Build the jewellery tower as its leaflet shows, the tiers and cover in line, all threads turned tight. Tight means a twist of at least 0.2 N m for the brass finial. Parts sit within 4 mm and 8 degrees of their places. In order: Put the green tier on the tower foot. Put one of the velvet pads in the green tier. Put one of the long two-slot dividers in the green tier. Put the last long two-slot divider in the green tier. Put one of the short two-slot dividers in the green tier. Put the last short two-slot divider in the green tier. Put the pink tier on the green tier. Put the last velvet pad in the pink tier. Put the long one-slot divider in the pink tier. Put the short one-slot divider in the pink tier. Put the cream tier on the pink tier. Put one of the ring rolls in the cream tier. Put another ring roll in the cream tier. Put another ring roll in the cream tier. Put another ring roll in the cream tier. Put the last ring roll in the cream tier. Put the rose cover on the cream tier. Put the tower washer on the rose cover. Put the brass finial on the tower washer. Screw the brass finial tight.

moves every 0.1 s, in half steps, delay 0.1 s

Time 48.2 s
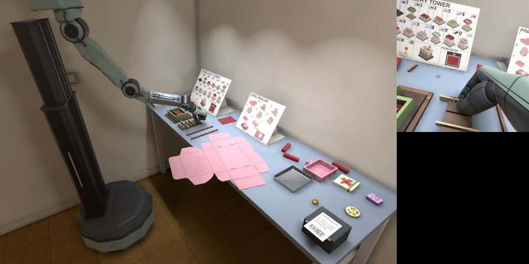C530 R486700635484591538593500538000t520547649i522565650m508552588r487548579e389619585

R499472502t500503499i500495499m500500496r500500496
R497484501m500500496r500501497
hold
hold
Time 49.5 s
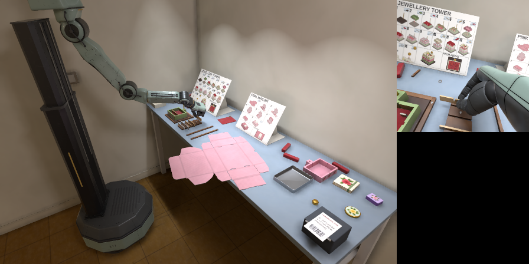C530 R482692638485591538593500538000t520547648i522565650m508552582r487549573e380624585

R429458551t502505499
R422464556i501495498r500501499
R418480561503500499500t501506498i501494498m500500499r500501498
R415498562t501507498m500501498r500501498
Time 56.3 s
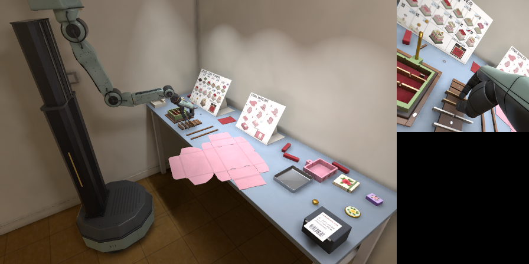C530 R468694625499600501593500538000t519542649i522570650m508552589r487548580e359632584

R500504500498500499500
hold
hold
hold
R500514500
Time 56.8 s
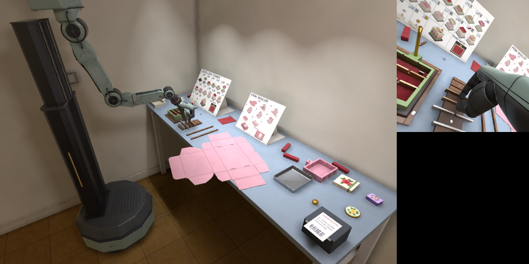C530 R468695625500600500593500538000t519542649i522570650m508552589r487548580e360632584

R500528500
R500530500
R501524498
R501514498
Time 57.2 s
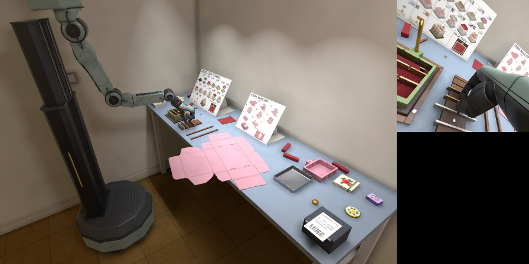C530 R468699625500600500593500538000t519542649i522570650m508552589r487548580e360632584

hold
R498502499498500499500
Rt500503500i500499500
Rt500506500i500495500
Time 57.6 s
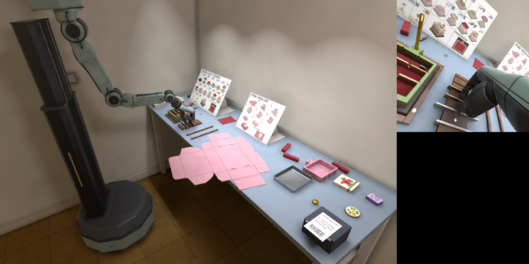C530 R468701625500600499593500538000t519542649i522570650m507552589r487548580e360632584

Rt500506500
Rt500506500i500494500
Rt500502499i500497499
Rt500506498i501494498m500500498r500500498
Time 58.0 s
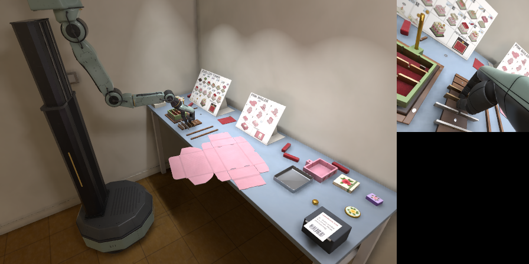C530 R468701625500600499593500538000t519547650i522566651m507552589r487548580e360632584

R500502500t501507497i501493497m501500496r500500496
R500492500
R497480501i501493498m500500496r500500496
R500470500m500500496r500500497
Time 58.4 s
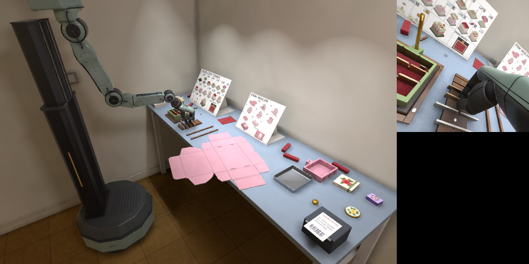C530 R468700625500600499593500538000t519548648i522566650m508552586r487548576e360632584

R500470500m500500496r500500497
R502482501m500500496r500501497
hold
Rm500501497r500501498
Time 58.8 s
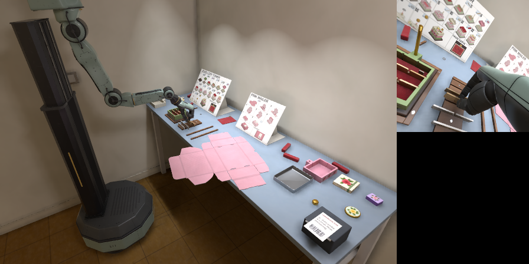C530 R468695625500600499593500538000t519548648i522565650m508552581r487549572e359632584

Rr500501498
hold
hold
R494490508501488498500
R486478520503474499500
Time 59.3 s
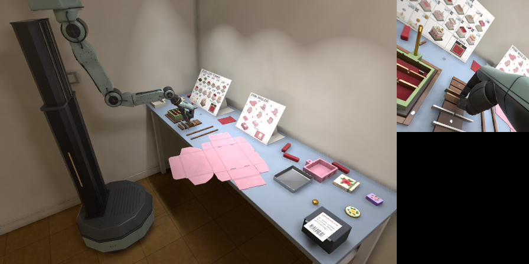C530 R468695625500600499593500538000t519548648i522565650m508553578r487550570e360632584

R477472535503460499500
R469470547503444499500
R466468553503436499500
R465466554505434498500
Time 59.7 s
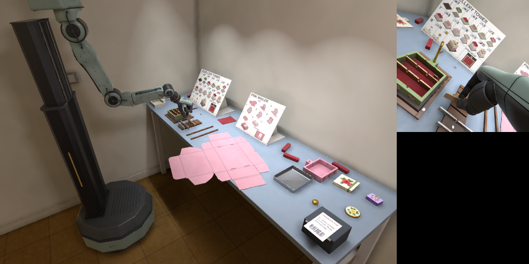C530 R463689632502600501577498563000t519548648i522565650m508553578r487550570e360632584

R464470556505434498500
R464476558504434500500
R463480560505432503500
R462488562505432503500
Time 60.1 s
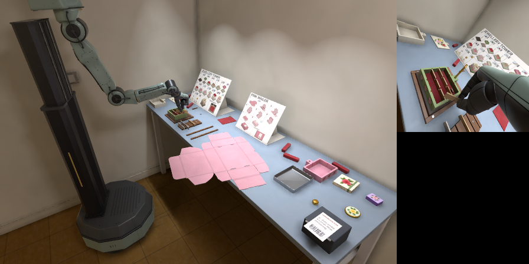C530 R454682646502600505531495595000t520548648i522565650m508553578r487550570e368629587

R462494562505434503500
R462500562505434503500
R464512558505438503500
R469526552504448502500
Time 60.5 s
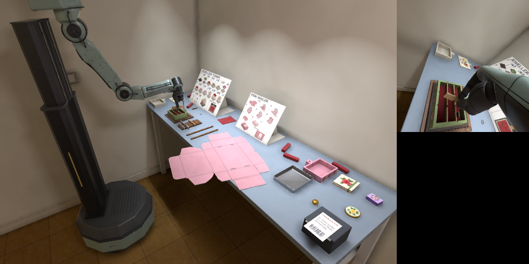C530 R447681658499600508488492599000t519548648i522565650m508553578r487550570e376625593

R481532531504468502500
R492532512501488503500
R497520501
R498504499500500500500
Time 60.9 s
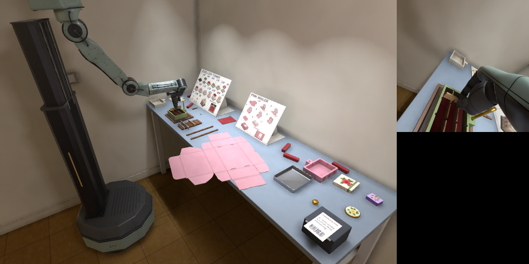C530 R442688666496600509463490592000t519548648i522565650m508553578r487550570e384620599

hold
R500500500
hold
hold
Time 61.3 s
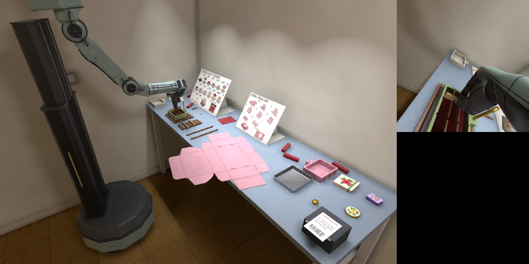C530 R442688666496600509463490592000t520548648i522565650m508553578r487550570e384620599

hold
R500504500502498501500
R500510500
R501514498502500501500
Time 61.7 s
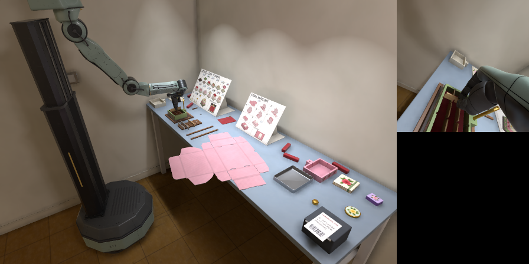C530 R442689666495599510462489592000t519548648i522565650m508553578r487550570e384620599

R501512498
R500506500
hold
hold
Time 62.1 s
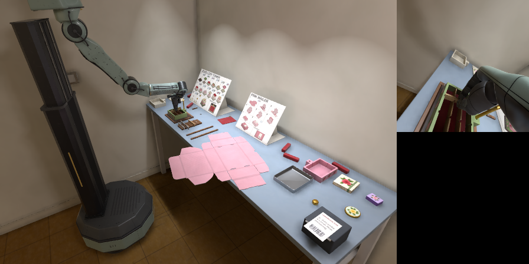C530 R442691665495599510462489592000t520548648i522565650m508553578r487550570e385619599

hold
hold
R502492501
R500484500
R500480500
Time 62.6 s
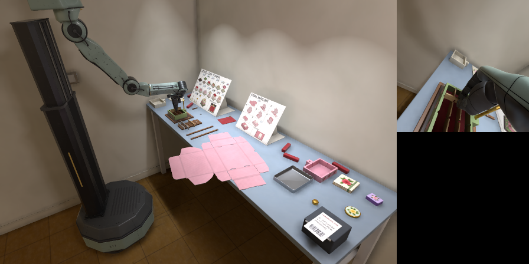C530 R442689666495599510462489592000t520548648i522565650m508553578r487550570e384620599

R500482500
R500490500
hold
R498500499
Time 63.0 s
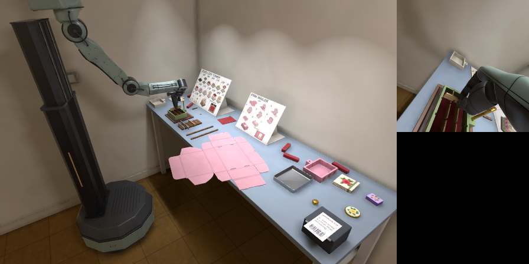C530 R442687665495599510462489592000t520548648i522565650m508553578r487550570e384620599

hold
hold
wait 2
R502506501498498504500
R502510501497498507500
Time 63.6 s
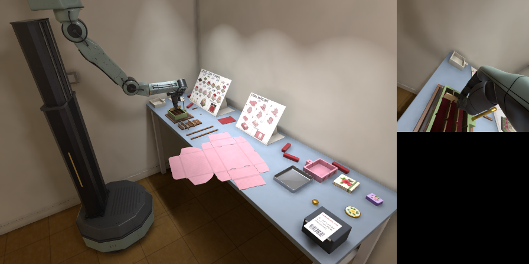C530 R442688665494599510462489592000t520548648i522565650m508553578r487550570e385619599

R502506501
hold
hold
hold
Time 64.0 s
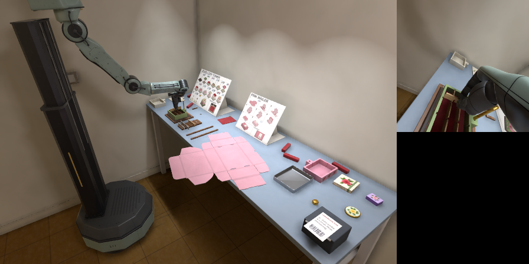C530 R442688666492599509462489592000t520548648i522565650m508553578r487550570e387618600

hold
hold
hold
R500504500
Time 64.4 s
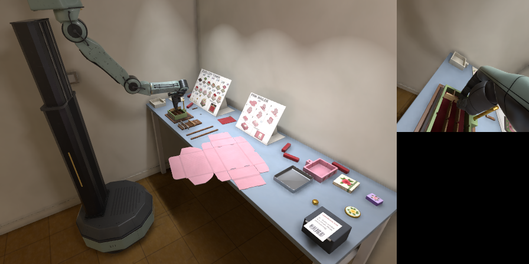C530 R442688665492599509462489592000t520548648i522565650m508553578r487550570e387618600

R500510500
R500512500
R500512500498500499500
hold
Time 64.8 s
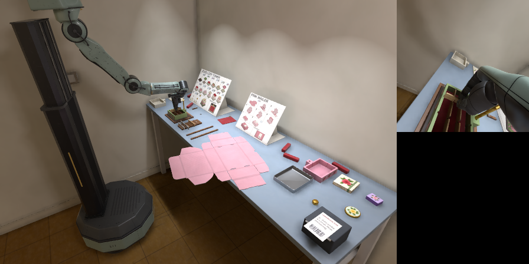C530 R442691665492599509462489592000t520548648i522565650m508553578r487550570e387618600

hold
hold
hold
hold
R500512500
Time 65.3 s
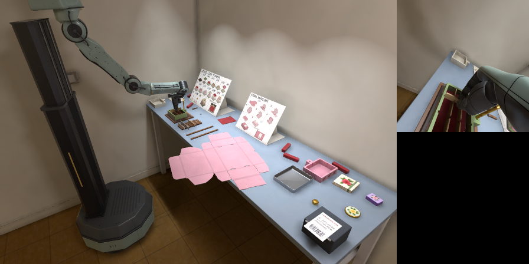C530 R442691665492599508462490592000t520548648i522565650m508553578r487550570e387618600

R498522499
R500522500
R500516500t501504499i501495498
R500508500t500502500i500498500
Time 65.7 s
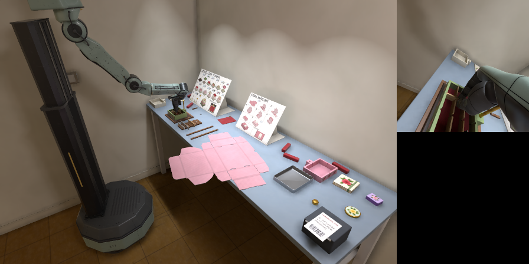C530 R442695665492599508462490592000t519548648i522565650m508553578r487550570e388617601

Rt500499500i500501500
hold
Rt500499500i500501500
Rt500499500i500501500
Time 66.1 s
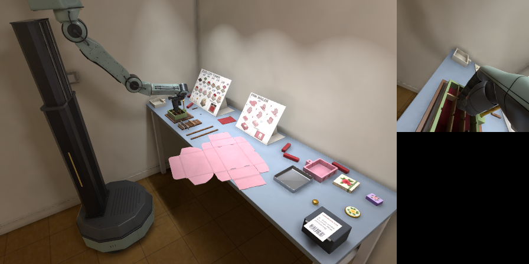C530 R442696665492599508462490592000t519546649i522567651m508553578r487550570e388617601

Rt500497500i499503500
hold
Rm500500502r500499502
Ri500501500m500498504r500499506
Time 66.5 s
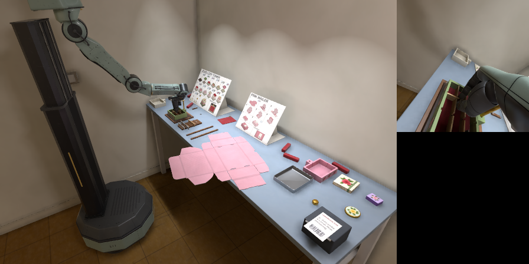C530 R442696665492599508462490592000t519544649i521569651m508553578r487550570e388617601

Rm500497505r500499507
Rt500499500m500498505r500499507
Rm500499504
Rr500500503
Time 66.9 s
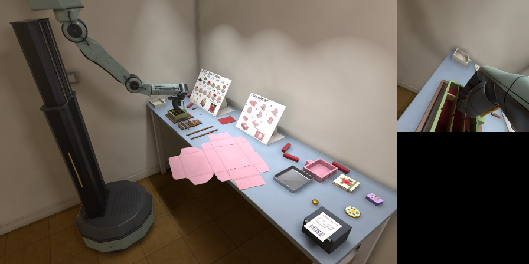C530 R442696665492599508462490592000t519543649i522570651m508550584r487549578e388617601

Rm500500503
R501498498500502500500i500501500m500501502r500500501
R505486494503508499500t501499500m500501502
R510472487504516495500m500501502
R519470474506530492500t500499500m500501502
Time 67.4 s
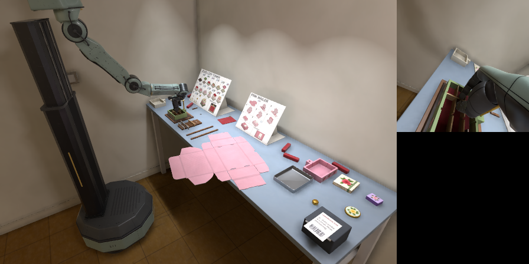C530 R443693665494599510466489593000t519542649i522571651m508551588r487548580e385620598

R524476463507542490500
R530478456507550490500
R537476451510558489500
R540478448510564489500
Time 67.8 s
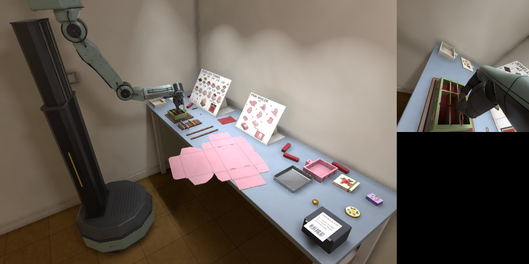C530 R450688657505599515497485599001t519541649i522571651m508552590r487548580e370628588

R543486447506568492500
R545494446502570496500
R545502446498568504500
R546512449496566509500
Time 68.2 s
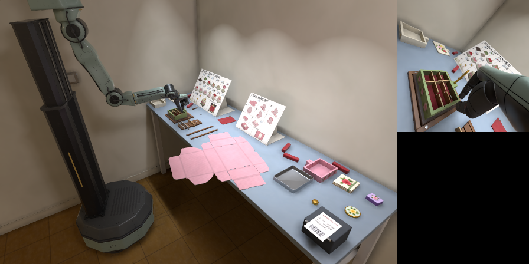C530 R459685645515598513545482587001t519541649i522571651m508552590r487548580e359632584

R546520453494562513500
R546524455492560516500
R546524455493560519500
R542524458494554517500
